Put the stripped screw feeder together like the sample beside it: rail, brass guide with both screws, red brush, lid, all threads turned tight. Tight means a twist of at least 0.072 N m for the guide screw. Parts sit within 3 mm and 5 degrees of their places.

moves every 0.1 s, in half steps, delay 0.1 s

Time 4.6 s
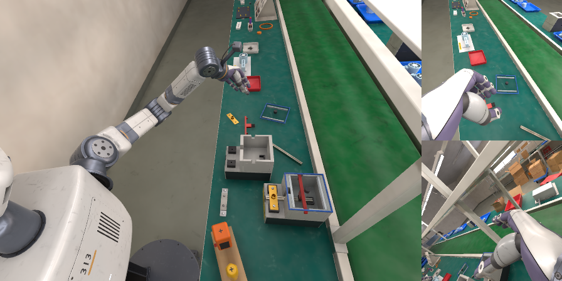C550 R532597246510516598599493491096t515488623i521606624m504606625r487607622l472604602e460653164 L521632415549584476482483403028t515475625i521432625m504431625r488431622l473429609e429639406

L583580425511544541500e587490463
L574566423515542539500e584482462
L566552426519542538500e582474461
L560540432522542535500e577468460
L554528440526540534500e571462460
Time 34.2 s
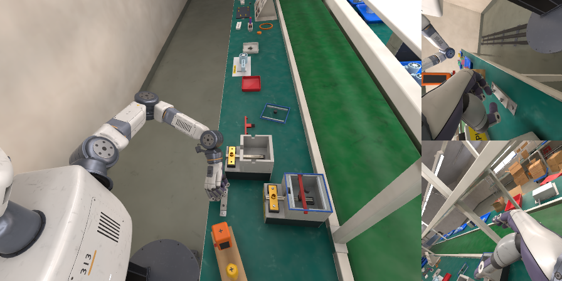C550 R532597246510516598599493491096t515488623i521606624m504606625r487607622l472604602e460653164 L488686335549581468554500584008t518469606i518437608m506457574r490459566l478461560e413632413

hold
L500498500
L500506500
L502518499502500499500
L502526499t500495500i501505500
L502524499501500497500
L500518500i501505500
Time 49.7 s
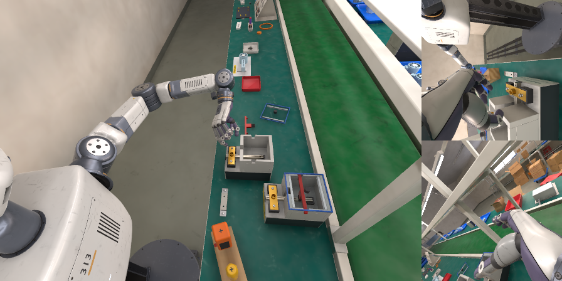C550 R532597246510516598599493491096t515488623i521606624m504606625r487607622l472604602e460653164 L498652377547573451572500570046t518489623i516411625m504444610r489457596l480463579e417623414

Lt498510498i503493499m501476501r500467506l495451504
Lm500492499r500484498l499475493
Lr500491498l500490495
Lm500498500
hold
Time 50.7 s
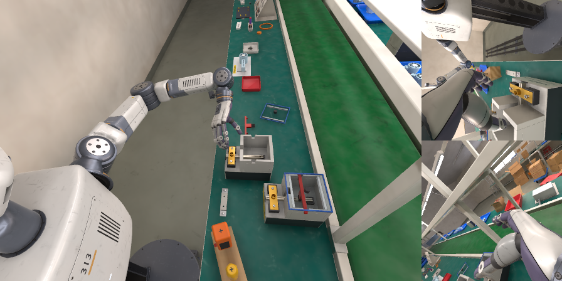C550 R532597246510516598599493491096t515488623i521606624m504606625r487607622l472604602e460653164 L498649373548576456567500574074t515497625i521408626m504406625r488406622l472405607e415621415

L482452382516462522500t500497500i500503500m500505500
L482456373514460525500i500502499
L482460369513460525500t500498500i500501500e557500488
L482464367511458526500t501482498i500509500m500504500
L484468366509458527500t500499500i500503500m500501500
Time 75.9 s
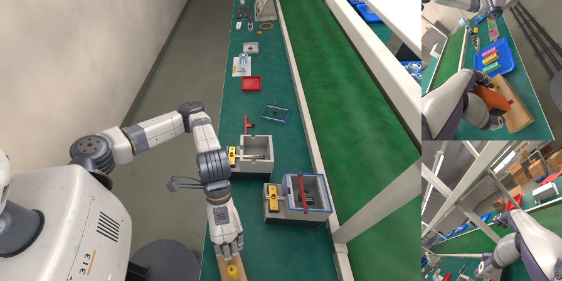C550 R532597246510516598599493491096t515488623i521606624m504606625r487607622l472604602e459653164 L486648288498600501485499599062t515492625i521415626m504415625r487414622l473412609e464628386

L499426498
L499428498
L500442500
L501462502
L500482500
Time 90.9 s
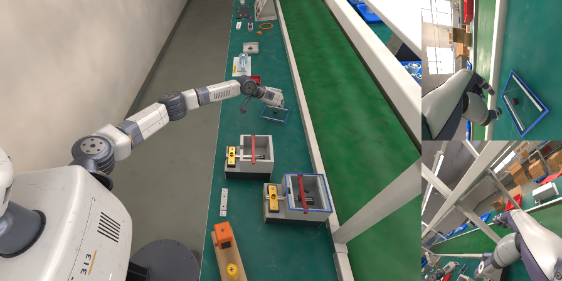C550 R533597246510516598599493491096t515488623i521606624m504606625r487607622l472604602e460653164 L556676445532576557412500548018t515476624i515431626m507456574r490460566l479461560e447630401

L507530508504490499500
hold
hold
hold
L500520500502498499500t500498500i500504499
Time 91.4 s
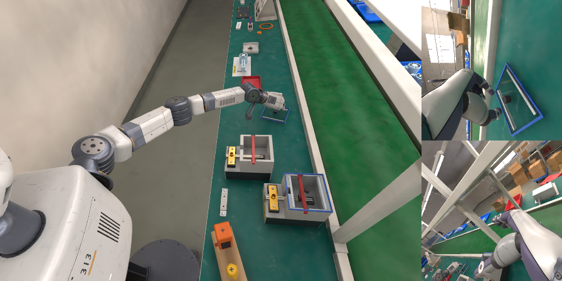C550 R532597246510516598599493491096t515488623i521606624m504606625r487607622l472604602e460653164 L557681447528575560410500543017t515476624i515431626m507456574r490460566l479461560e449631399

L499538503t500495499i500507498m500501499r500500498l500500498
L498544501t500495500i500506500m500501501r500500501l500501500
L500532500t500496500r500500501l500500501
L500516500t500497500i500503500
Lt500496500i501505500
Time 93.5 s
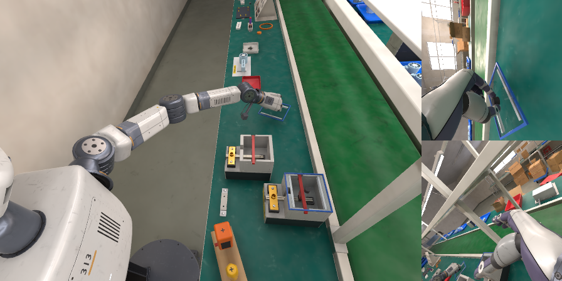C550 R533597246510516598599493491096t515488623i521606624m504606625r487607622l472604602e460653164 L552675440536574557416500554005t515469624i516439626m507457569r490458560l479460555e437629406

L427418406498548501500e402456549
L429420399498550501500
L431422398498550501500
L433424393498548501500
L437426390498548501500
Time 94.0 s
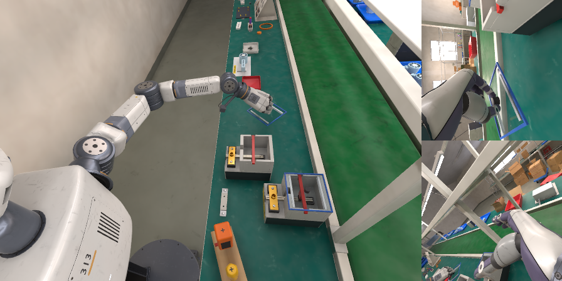C550 R532597246510516598599493491096t515488623i521606624m504606625r487607622l472604602e460653164 L536656416555574539443500582005t515469624i516439626m507457568r490458560l479460555e417620415

L442432386498550501500
L447436385500550500500t501495499i500505499m500499499l500500499
L454444378498550501500
L459452375498548501500
L464474377498548501500
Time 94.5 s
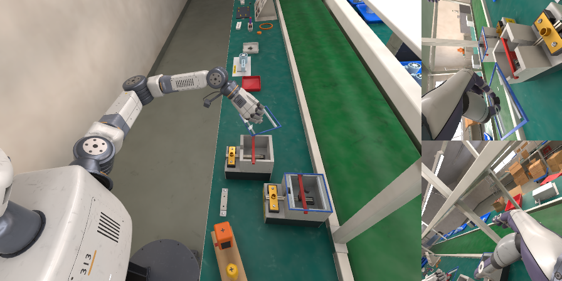C550 R532597246510516598599493491096t515488623i521606624m504606625r487607622l472604602e460653164 L524642387566574514480500598006t516468624i515440626m507456568r490458560l478460554e411616416

L471504387498546501500
L480534414498540501500
L490548449497530499500e511514496
L495544478498518501500e508510498
L498524494500508500500e502504499
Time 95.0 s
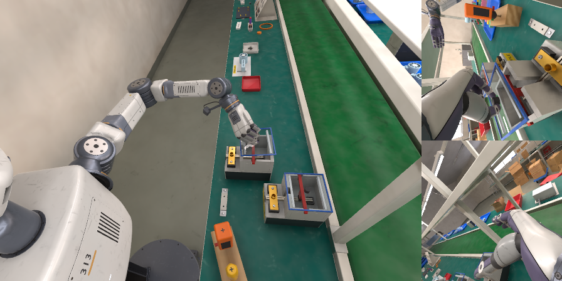C550 R533597246510516598599493491096t515488623i521606624m504606625r487607622l472604602e460653164 L520647368567574495507500600006t516468624i515439626m507456568r490458560l478460554e414619415

Le500504500
hold
hold
L500502500497502497500
L501506497496506493500
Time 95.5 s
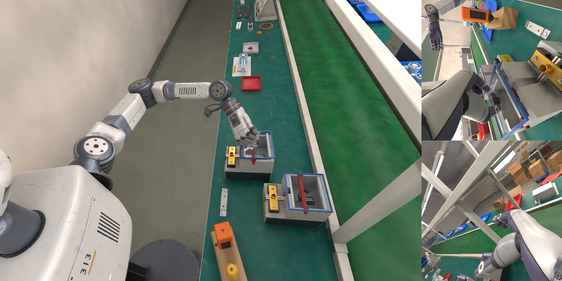C550 R532597246510516598599493491096t515488623i521606624m504606625r487607622l472604602e460653164 L520649368567574494509500600006t516468624i515439626m507456568r490458560l478460554e415619415

L501508497496506493500t500496499l501500501
L501506497496506493500
L500506500
L500508500
L501506502502500499500
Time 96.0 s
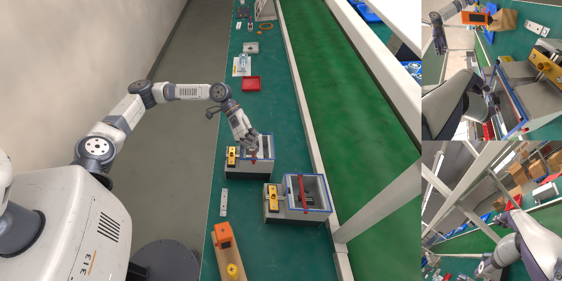C550 R532597246510516598599493491096t515488623i521606624m504606625r487607622l472604602e460653164 L520651367570570488514503599006t516468624i515440626m507456568r490458560l479460555e414620415

L501504502
L499502503504500499500
L498504501
L496504499
L496502499501500502500
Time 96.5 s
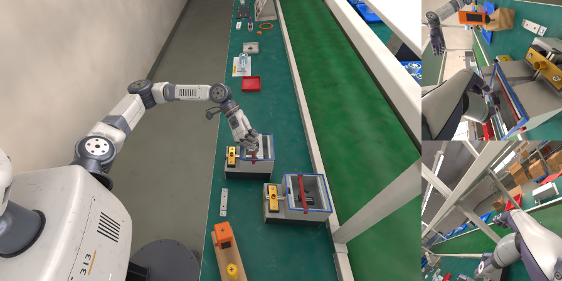C550 R532597246510516598599493491096t515488623i521606624m504606625r487607622l472604602e460653164 L520652368571570490514501599006t516468624i515440626m507456568r490458560l479460555e413620415

L498502501502500506500
L502504499503500510500t500497500i501504499
L504506499501500510500t500499500i500501500
Lt500501500i500499500
Lt500503500i499497500
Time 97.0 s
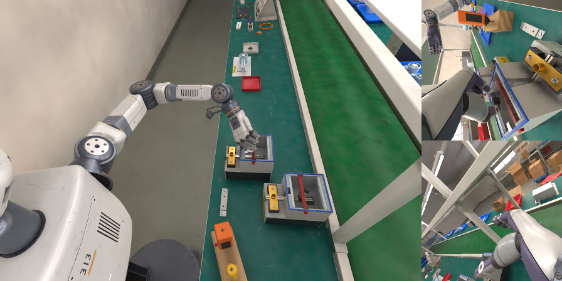C550 R533597246510516598599493491096t515488623i521606624m504606625r487607622l472604602e460653164 L520653368566574490514501599007t515469625i515439626m507456568r490458560l479460555e416621415

Lt500505500i499495500
Lt500506500i500493500m500500502r500500502l500500502
Lt500503500r500502503l500501503
Lm499500502r500502503l500501504
Lt500501500m499500502r500501503l500500502
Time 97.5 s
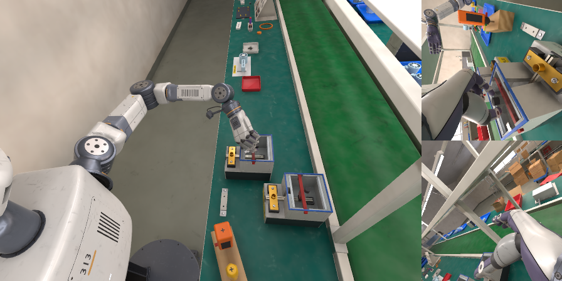C550 R532597246510516598599493491096t515488623i521606624m504606625r487607622l472604602e460653164 L520653368566574490514501599016t515475625i515432626m507456569r490460563l479461557e416621415

L496478499t500513500i500487500m500500502l500500502
L491448497t500516500i500485500m500500502r500500502
L467428490i500488499m500500502
L439428480m500501503
L419434476
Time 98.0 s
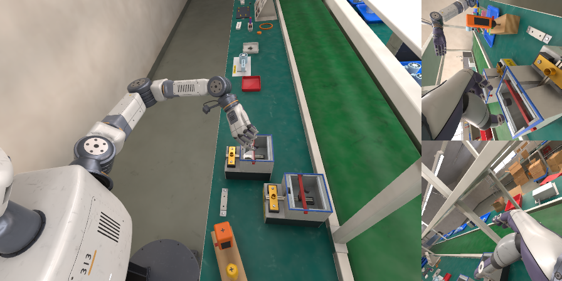C550 R533597246510516598599493491096t515488623i521606624m504606625r487607622l472604602e460653164 L514642366566574491513500599039t515490625i515416625m506456573r490460566l478461560e411616416

L414438476
L428450479
L446464484
L470478491
hold
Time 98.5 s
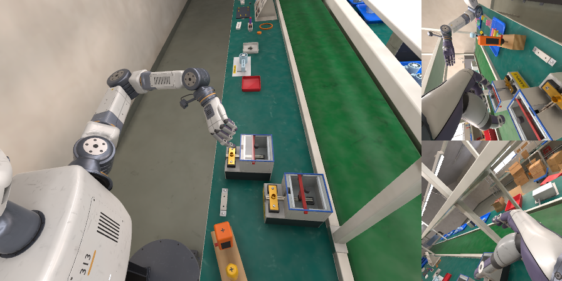C550 R532597246510516598599493491096t515488623i521606624m504606625r487607622l472604602e460653164 L498631361567574491513500599040t515491625i515416625m506457574r490460566l479461560e398607417

hold
hold
hold
hold
hold
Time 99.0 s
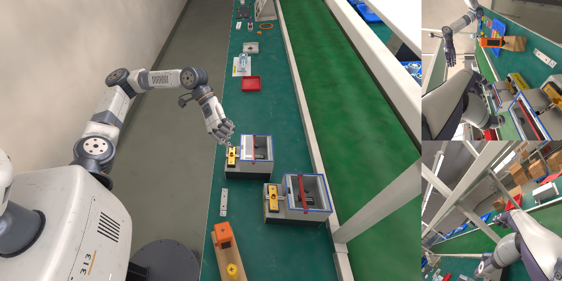C550 R532597246510516598599493491096t515488623i521606624m504606625r487607622l472604602e460653164 L498630361566574490514501599040t515491625i515416625m506457574r490460566l479461560e398607417

hold
hold
hold
hold
hold
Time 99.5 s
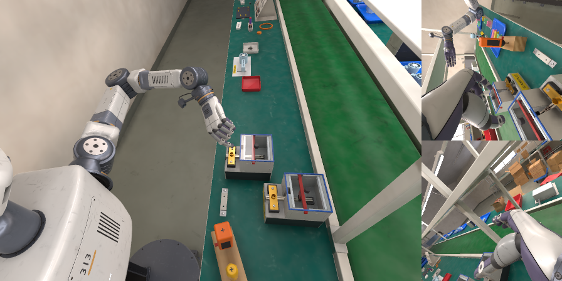C550 R532597246510516598599493491096t515488623i521606624m504606625r487607622l472604602e460653164 L498630361566574490514501599040t515491625i515416625m506457574r490460566l479461560e398607417

done
